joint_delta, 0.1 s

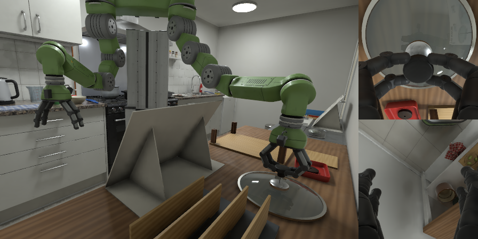R joints 10 -36 64 86 116 153 15, 383 -251 1000, 0 0 -100, 0 100 0, 126, tips 18 -74 147, 18 74 147, -18 74 147, -18 -74 147. L joints 36 45 -2 48 145 110 154, 540 532 921, 1 0 -100, -69 -72 0, 21, tips 18 19 129, 18 -18 128, -18 -19 128, -18 19 128. Torso joints 838. Base. Camera 1051 209 1192, -98 0 -22, -1 100 4

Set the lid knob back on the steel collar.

L499503495493506488507485t500492496i500513493m500514493r500486493 B500500500
